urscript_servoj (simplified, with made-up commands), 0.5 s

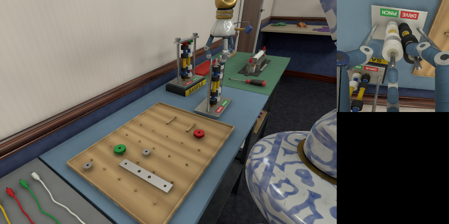R joints 19 31 -26 87 14 66 -116, 461 -301 991, 0 1 -100, 37 93 1, 46, tips 0 -31 146, 27 15 146, -26 16 146. Torso joints 515. Base. Camera 184 442 1220, 50 -69 -52, -82 -57 -4
servoj([0.3343, 0.5467, -0.4464, 1.5124, 0.2514, 1.1477, -2.0168])
rq_move(173)
set_thumb([0.000, -0.031, 0.146])
set_index([0.027, 0.015, 0.146])
set_middle([-0.026, 0.016, 0.146])
set_torso([0.515])
set_base([0.000, 0.000, 0.0000])

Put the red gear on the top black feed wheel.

servoj([0.2324, 0.4302, -0.4941, 1.5459, 0.2147, 1.2268, -1.9736])
rq_move(172)
set_torso([0.516])
